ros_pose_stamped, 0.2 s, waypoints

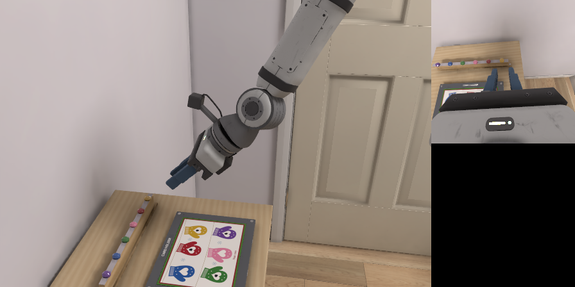R 751 81 90, 71 -12 -69, -18 -98 -1, 24. Camera 683 790 548, -1 -88 -48, -100 2 -1
pose: {position: {x: 0.7509, y: 0.0814, z: 0.0903}, orientation: {x: 0.916, y: -0.082, z: 0.390, w: 0.032}}
gripper: {position: 0.0243}

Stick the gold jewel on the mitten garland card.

pose: {position: {x: 0.7691, y: 0.0795, z: 0.0854}, orientation: {x: 0.917, y: -0.082, z: 0.390, w: 0.032}}
